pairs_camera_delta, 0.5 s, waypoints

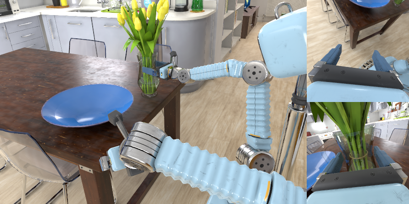R -10 -183 1320, -75 -28 60, 66 -38 65, 94. L -79 148 668, -28 30 91, 91 -23 35, 94. Camera 625, -5 -88 -47

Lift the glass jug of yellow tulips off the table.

R: position x=-19 y=-8 z=+14 rotation rx=+0.3 ry=+0.3 rz=+0.2 | L: position x=+0 y=+0 z=+0 rotation rx=+0.0 ry=+0.0 rz=+0.0
